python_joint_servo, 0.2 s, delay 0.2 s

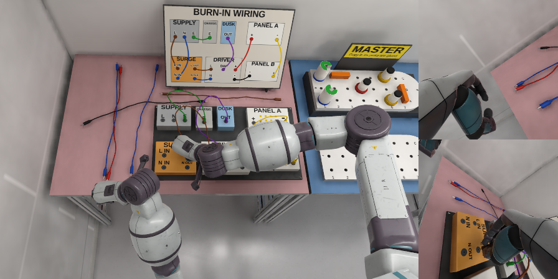R joints 93 26 -106 109 31 -63 60, 652 73 88, 22 -19 -96, 79 62 6, 1, tips 21 46 152, 33 68 154, 9 67 155. L joints 23 2 4 123 -38 -115 47, 541 360 101, -1 1 -100, -27 -96 0, 10, tips 24 -37 134, 26 -80 135, 9 -55 93. Torso joints 551. Base. Camera 216 198 1201, 38 -18 -91, -28 -96 7
right.servo_j([1.620, 0.458, -1.845, 1.902, 0.548, -1.101, 1.039])
right.gripper.move(0.001)
right.move_thumb(0.021, 0.046, 0.152)
right.move_index(0.033, 0.068, 0.154)
right.move_middle(0.009, 0.067, 0.155)
left.servo_j([0.400, 0.031, 0.077, 2.139, -0.667, -2.008, 0.819])
left.gripper.move(0.010)
left.move_thumb(0.024, -0.037, 0.134)
left.move_index(0.026, -0.080, 0.135)
left.move_middle(0.009, -0.055, 0.093)
torso.move(0.551)
base.move(0.000, 0.000, 0.000)

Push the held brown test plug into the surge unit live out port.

right.servo_j([1.608, 0.451, -1.846, 1.872, 0.566, -1.080, 1.021])
right.gripper.move(0.000)
right.move_thumb(0.020, 0.051, 0.151)
right.move_index(0.033, 0.066, 0.154)
right.move_middle(0.009, 0.063, 0.154)
left.move_thumb(0.024, -0.036, 0.134)
left.move_middle(0.009, -0.054, 0.092)
